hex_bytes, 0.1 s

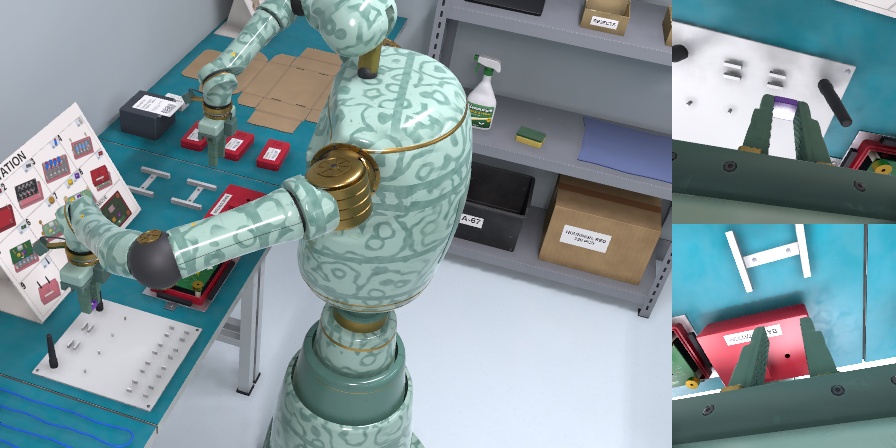R -183 1096 1646, 0 100 1, 31 -1 95, 32. L -381 1159 1182, -1 100 0, 29 0 96, 21. Base. Camera 1226, 6 61 79, 100 -10 0

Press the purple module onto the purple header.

800800800800800800B5476A91978A800800800E6E800800800
